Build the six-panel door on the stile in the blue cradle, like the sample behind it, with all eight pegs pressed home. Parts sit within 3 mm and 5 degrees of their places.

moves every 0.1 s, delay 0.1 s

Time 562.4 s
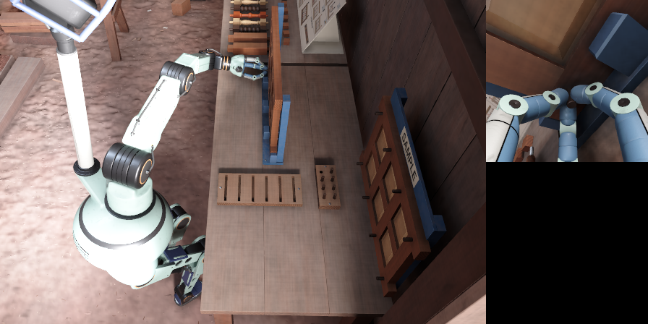C554 R520811602599517498483599499003t500494644i511507645m493506645e441758530

R510501499
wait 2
R505501499t500511494i483490490m516490490
R501501499t500504498i494497497m506497497
R500501500t500499500i501500500m499501500
R500500500t500497500i503502500m498502500
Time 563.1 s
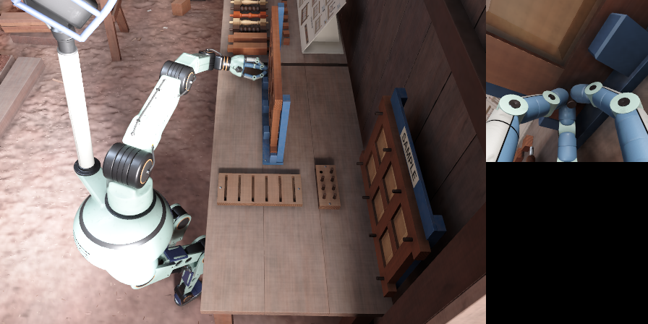C554 R520811601599517498483599499004t500493645i512506646m492505645e441757530

Rt500495500i504502500m496502500
R500500499t500490500i506504500m493504500
R496500499t500490501m493504501
R491499500i501501501
R486499501t500497501
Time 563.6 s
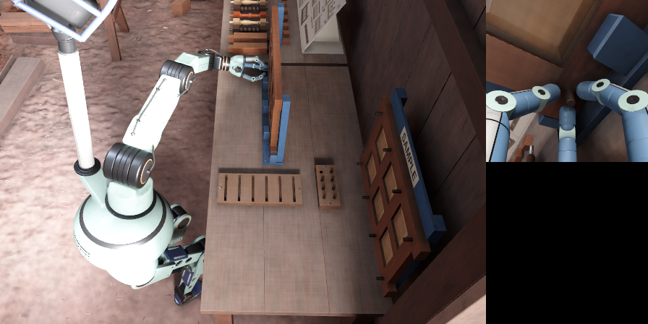C554 R519811601599517498483599499022t500482645i518510646m485509646e440756530

R483498501m499500501
R488499500t500500501
hold
R500500500
hold
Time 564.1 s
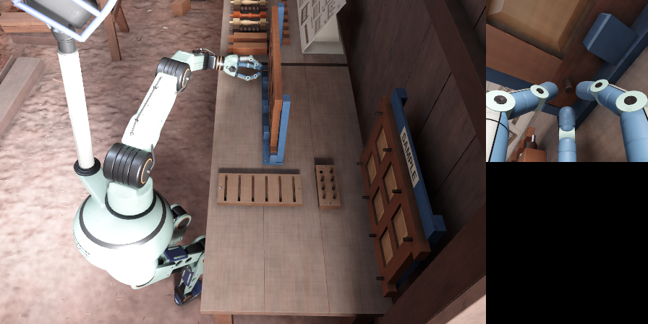C554 R513811601599517498483599499023t500481647i517509647m483510647e437754530

R499499499500501501500
R496497491501503504500
R493493480502505507500
R492488467503507511500
R493484456504509515500
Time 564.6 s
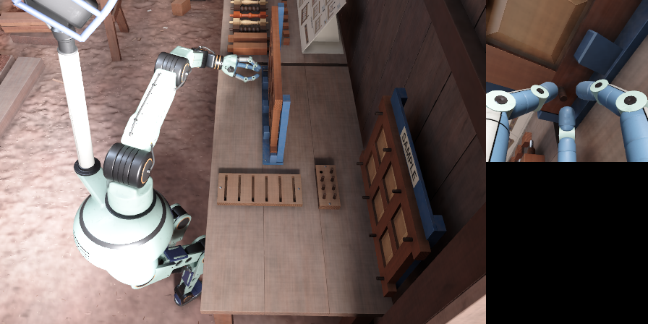C554 R511809595597524493476597502023t500481647i517509647m483510647e437747529

R495482450504509517500
R498482448503509517500
R500482447504509517500
R500483447504509517500
R500484446504508516500
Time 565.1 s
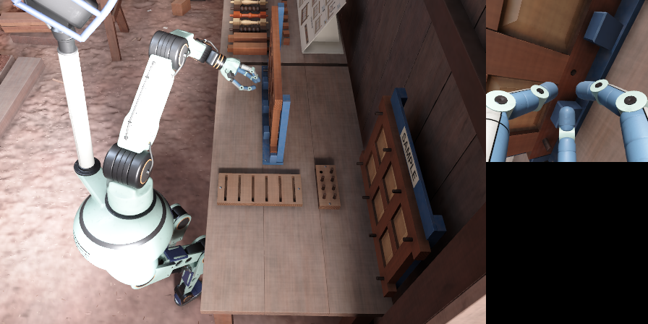C554 R509800568584552483450585515023t500481647i517509647m483510647e441715515

R501486446505508516500
R501487445505508515500
R500487444506507515500
R500489445506507514500
R500490445506507513500
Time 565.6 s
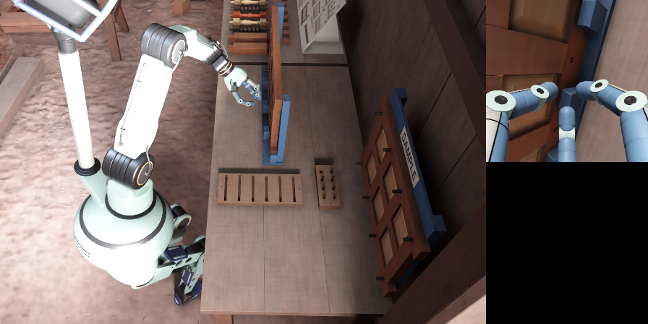C554 R509794538564574479432567530023t500481647i517509647m483510647e443692492

R501492446506507512500
R501492444505507511500
R502494444505507510500
R503496445504507510500
R505497445503508509500
